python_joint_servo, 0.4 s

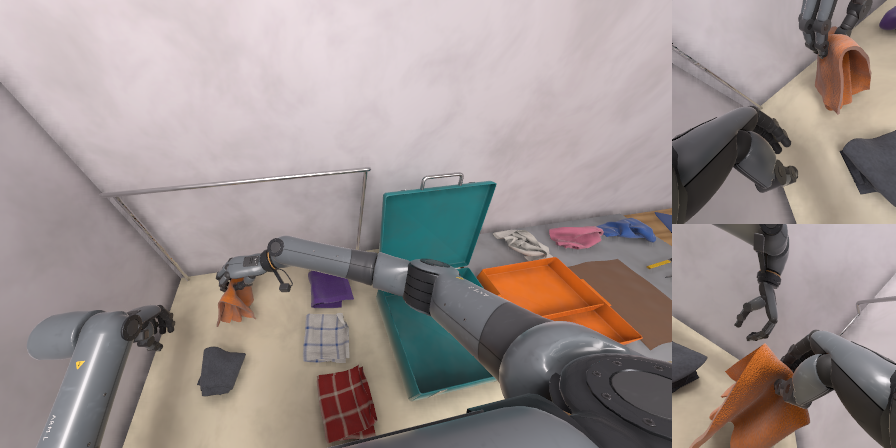R joints 50 14 -63 72 107 -30 -62, 512 227 160, 1 53 -85, 3 85 53, 7, tips 18 40 121, 25 64 125, 6 63 124, -14 58 121. L joints -18 26 7 122 27 -80 3, 407 393 141, -20 0 -98, -98 -1 20, 30, tips 17 -24 123, 26 -70 125, 6 -70 124, -15 -70 121. Torso joints 799. Base. Head -10 45. Camera 130 -14 756, 70 -12 -71, -17 -98 0
right.servo_j([0.874, 0.238, -1.094, 1.258, 1.868, -0.532, -1.090])
right.gripper.move(0.007)
right.move_thumb(0.018, 0.040, 0.121)
right.move_index(0.025, 0.064, 0.125)
right.move_middle(0.006, 0.063, 0.124)
right.move_ring(-0.014, 0.058, 0.121)
left.servo_j([-0.312, 0.453, 0.127, 2.132, 0.471, -1.389, 0.060])
left.gripper.move(0.030)
left.move_thumb(0.017, -0.024, 0.123)
left.move_index(0.026, -0.070, 0.125)
left.move_middle(0.006, -0.070, 0.124)
left.move_ring(-0.015, -0.070, 0.121)
torso.move(0.799)
base.move(0.000, 0.000, 0.000)
head.move(-0.174, 0.786)

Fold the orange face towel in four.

right.servo_j([0.847, 0.234, -1.076, 1.223, 1.905, -0.553, -1.170])
right.gripper.move(0.000)
right.move_thumb(0.019, 0.052, 0.117)
right.move_index(0.024, 0.052, 0.121)
right.move_middle(0.006, 0.057, 0.122)
left.servo_j([-0.313, 0.453, 0.126, 2.130, 0.471, -1.387, 0.060])
left.move_index(0.025, -0.070, 0.125)
